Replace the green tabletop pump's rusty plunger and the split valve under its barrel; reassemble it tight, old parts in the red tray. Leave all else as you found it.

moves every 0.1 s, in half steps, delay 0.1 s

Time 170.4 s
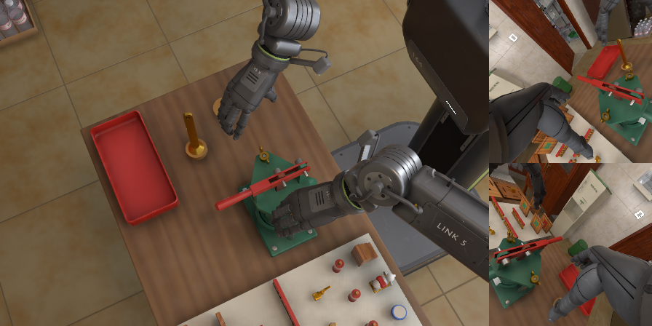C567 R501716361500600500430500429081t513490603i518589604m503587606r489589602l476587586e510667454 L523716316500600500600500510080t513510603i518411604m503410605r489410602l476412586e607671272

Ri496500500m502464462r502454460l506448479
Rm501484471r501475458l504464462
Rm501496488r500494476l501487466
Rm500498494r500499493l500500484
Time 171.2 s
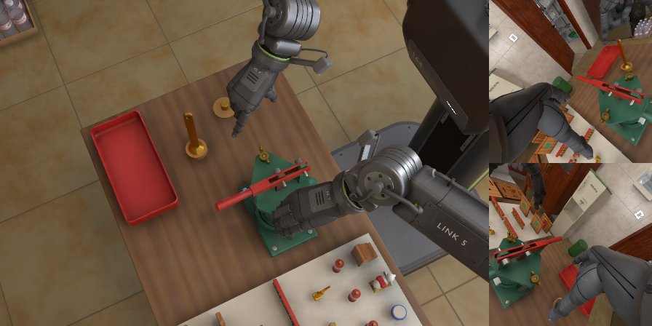C567 R501716362500600500430500429060t513489603i513588604m505537563r492533557l482533551e510667454 L523716316500600500600500510080t513510603i518411604m503411605r489410602l476412586e607671272

Rr500500499l500500499 Li496500500m501549469r501552479l504541500
Li496500500m502536462r502547457l506552479
Lm501516471r500526460l504536462
Lm501504488r501505475l501513466
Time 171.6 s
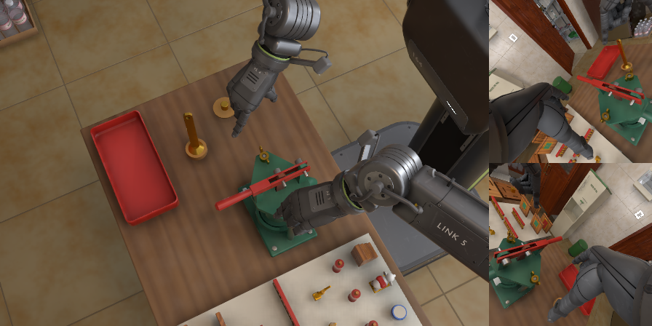C567 R501716362500600500430500429060t513489603i513588604m505537562r492533556l482533550e510667454 L523716316500600500600500510061t513510603i513412604m505461572r490466571l482463577e607671272

Lm500502494
Rr500501500 Lm500500496r500499497
R504500498500502500500t500505501i500495501 L499498502500502500500t500495501i500505501r500499498l501500498
R507500490498506499500t500510501i500489501 L492498504500508500500
